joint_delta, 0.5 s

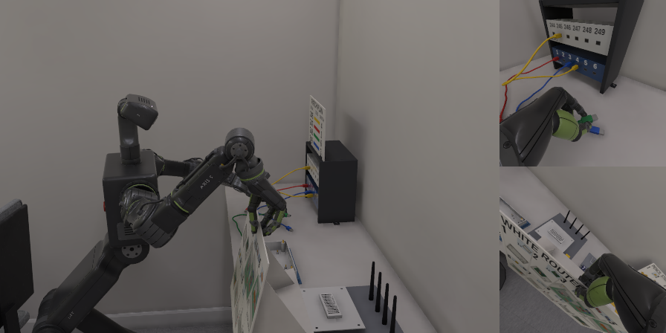R joints 159 77 -114 66 90 -115 -13, 321 -591 374, -27 1 -96, 96 0 -27, 0, tips 15 36 124, 21 49 125, 4 48 124, -12 45 120, -28 48 109. L joints 62 42 -71 106 22 -78 124, 594 164 66, 46 -39 -80, -66 -75 -2, 2, tips 16 -35 124, 16 -58 125, 7 -45 63, -10 -43 56, -22 -41 51. Torso joints 346. Base. Camera 71 -1679 905, 20 93 -32, 98 -21 -2

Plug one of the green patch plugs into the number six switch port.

R501497500496500498499500t498526488i498482492m501494496r501496498l500500500 L546387506316468381576498t501485495i502515495m500500500r500500500l500500500 T499 B500500500
